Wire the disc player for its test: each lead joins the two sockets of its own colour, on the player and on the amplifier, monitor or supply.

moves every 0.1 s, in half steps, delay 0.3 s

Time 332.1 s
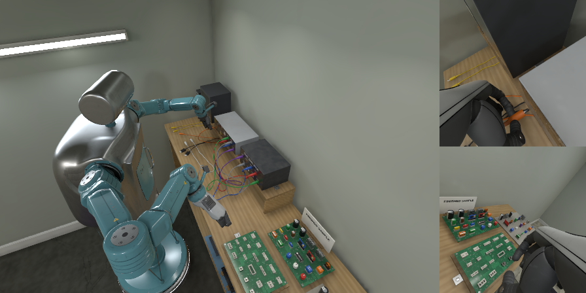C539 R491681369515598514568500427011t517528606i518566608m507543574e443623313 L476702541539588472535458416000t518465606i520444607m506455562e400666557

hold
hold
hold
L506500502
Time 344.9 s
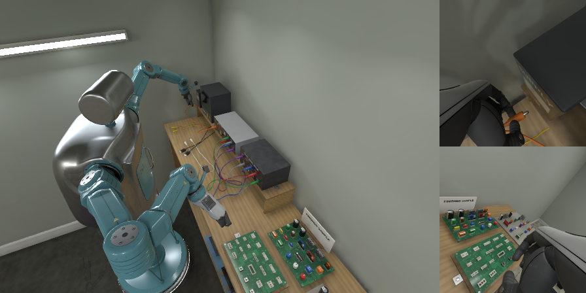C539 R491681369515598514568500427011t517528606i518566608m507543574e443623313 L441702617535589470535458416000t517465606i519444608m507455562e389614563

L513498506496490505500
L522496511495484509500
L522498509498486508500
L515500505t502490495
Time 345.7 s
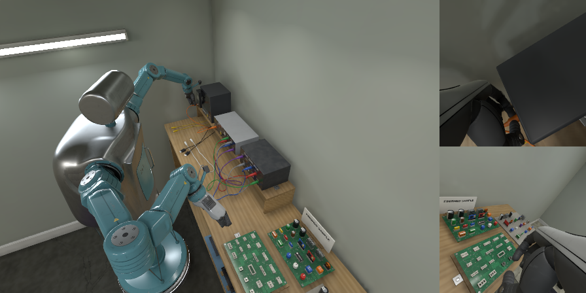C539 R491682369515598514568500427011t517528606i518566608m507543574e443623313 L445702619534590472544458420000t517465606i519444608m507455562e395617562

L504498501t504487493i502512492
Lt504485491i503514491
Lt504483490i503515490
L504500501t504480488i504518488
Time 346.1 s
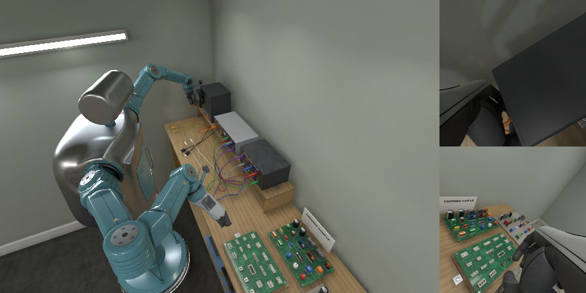C539 R490681369515598514568500427011t517528606i518566608m507543574e443623313 L446702619534590472544458420000t516465606i519444608m507455562e396618562

L508498502t504479487i504519487
L510498503
L510498503
L510498501
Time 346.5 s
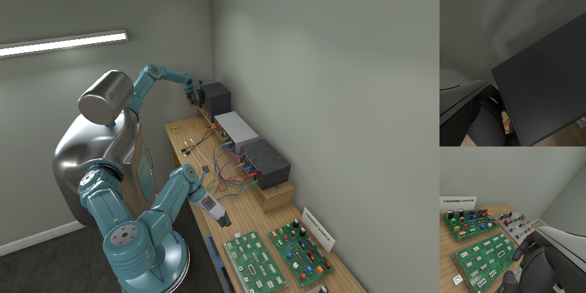C539 R490681369515598514568500427011t517528606i518566608m507543574e443623313 L446702619534590471544458420000t516464606i519444608m507455562e396618562

hold
hold
L512496502
L516496503
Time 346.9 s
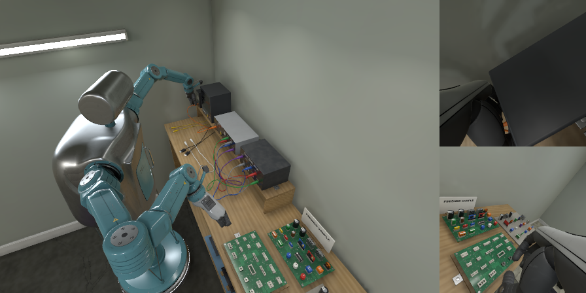C539 R490681369515598514568500427011t517528606i518566608m507543574e443623313 L447702620534590471544458420000t516464606i519444608m507455562e397619562

L518496504
L520494502501502498500
L525494502
L521496501t506481488
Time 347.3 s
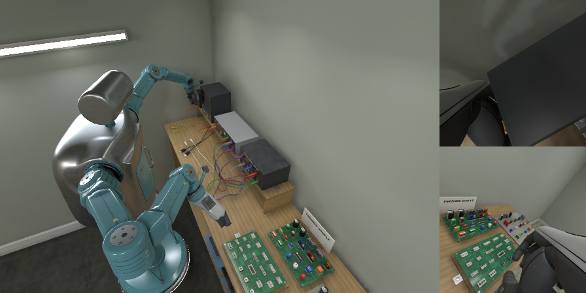C539 R490681369516598514568500427011t517528606i518566608m507543574e443623313 L447702620533590471544458421000t515463606i519444608m507455562e398619562

L520494502
hold
hold
hold
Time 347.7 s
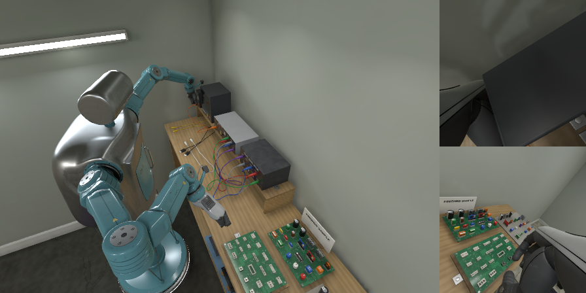C539 R490681369516598514568500427011t517528606i518566608m507543574e443623313 L448701620533590471544458421000t515463606i519444608m507455562e399620562

L508496501501500498500t503490495i502511494
L502498501500500500500t501500500i500501500
L500500500t500501500i500499500
Lt500502500i500499500e509496499
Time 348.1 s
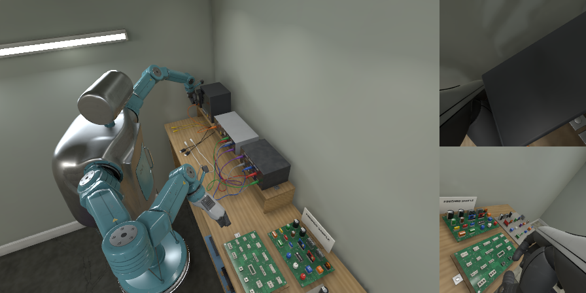C539 R490681369516598514568500427011t517528606i518566608m507543574e443623313 L448701620533590471544458421000t515463606i519444608m507455562e400620562

Li500499499
L500498500t500503500i500498499
L494490500t501508501i499491499m500501504
L487482500t502508501i499491499m500501506
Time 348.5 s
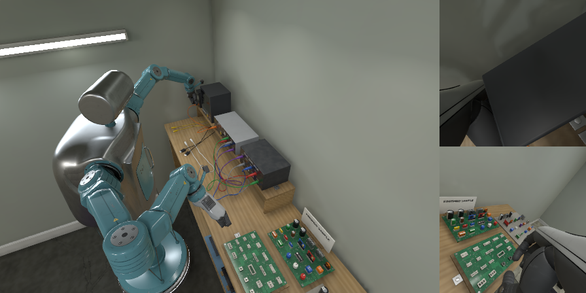C539 R491681369515598514568500426011t517528606i518566608m507543574e443623313 L448701620533590471544458421002t515465606i518442609m507455562e399619562

L485480493t502504500i499494500
L486482485500502500500t502500500i500499500m500500506
L483482482500510500500m500500506
L479484481502522501500t501498500i500502500m500501506
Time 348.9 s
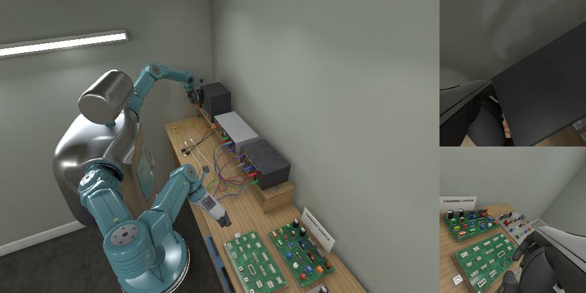C539 R491682369515598514568500426011t517528606i518566608m507543574e443623313 L447699620533590471544458421013t516473607i518434607m507456567e398618562

L475486479502536501500t501497499i500502499m500501503
L476488477502548501500t501491497i501508497m500500499
L474490477502560501500t500499499i500502499m499500500
L473494474504568499500t500493497i501508497m500500498
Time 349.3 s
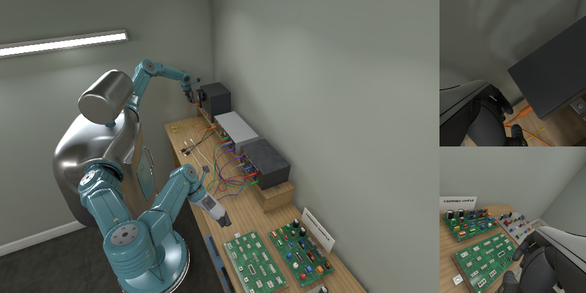C539 R491681369515598514568500427011t517528606i518566608m507543574e443623313 L443695616530590469535459416011t517472606i518434608m507456574e392612562

L472498470504576499500t500503502i500498502m500500502e446496497
L471504465504582499500e450502498
L471508465503586497500i499496502m500500502e449514500
L473514462503590497500e455522502
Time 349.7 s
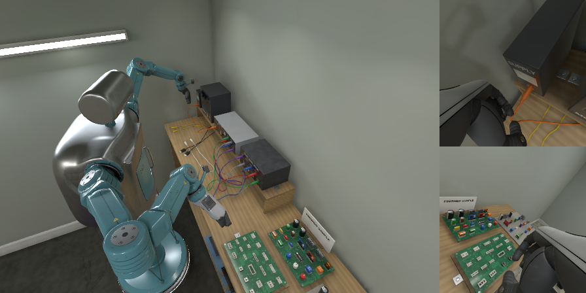C539 R491681369515598514568500427011t517528606i518566608m507543574e443623313 L436694611514591461495462408002t518466604i518440605m506457572e380610562

L475520460503592497500
L475522460504596495500
L475528460502598494500
L475532460499598496500
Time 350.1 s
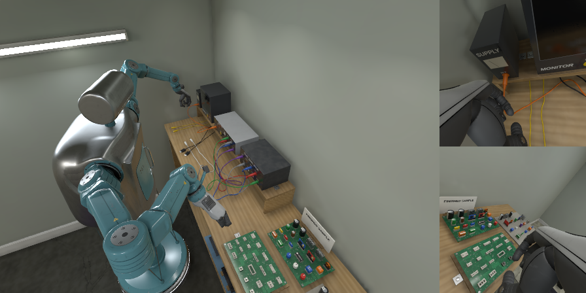C539 R491682369515598514568500427011t517528606i518566608m507543574e443623313 L430696603491592462441465427007t518469606i518437607m506457574e370612562

L474536462499596496500
L476538465499596496500
L475540469497594495500
L476542471497590495500
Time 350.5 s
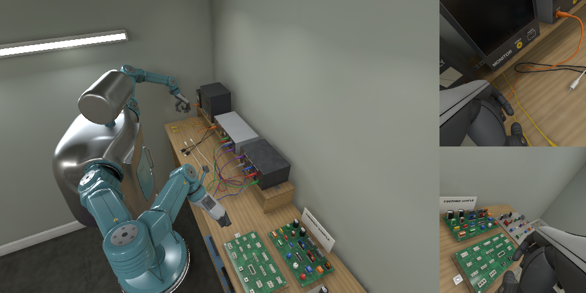C539 R491681369515598514568500427011t517528606i518566608m507543574e443623313 L424702595473593476407468482007t518469606i518437607m506457574e365619563

L476542477497586497500
L475540481497582497500
L477538486496576499500
L478538491496568499500
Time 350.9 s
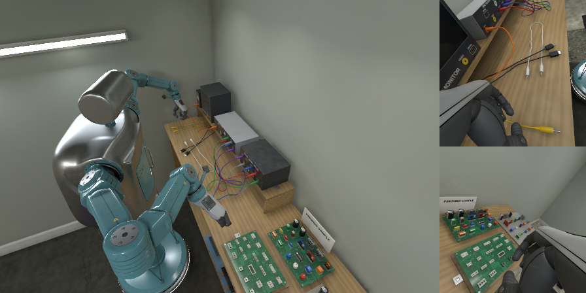C539 R491681369515598514568500427011t517528606i518566608m507543574e443623313 L418710589467594496415472544007t518469606i518437607m506457574e366626564

L478536495496560499500
L479532499498552499500
L480528504498534499500
L483524507500518500500
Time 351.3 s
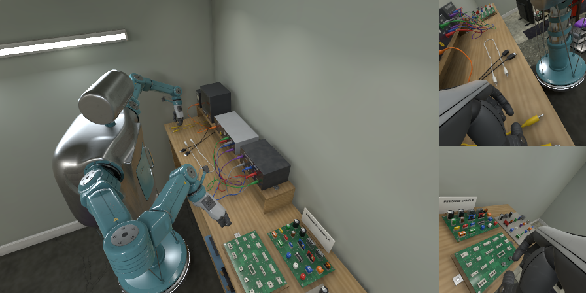C539 R491681369515598514568500427011t517528606i518566608m507543574e443623313 L414719587470595510448475582007t518469606i518437607m506457574e371633565

L489514507500508500500
hold
hold
hold
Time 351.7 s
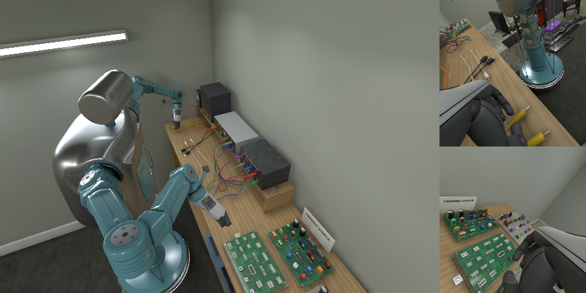C539 R491681369515598514568500427011t517528606i518566608m507543574e443623313 L410724589473595515467476591007t518469606i518437607m506457574e373636566

L503516497490498497500
L504532493479498493500
L504536489475498492500
L504528487482498492500
L504524487489500494500
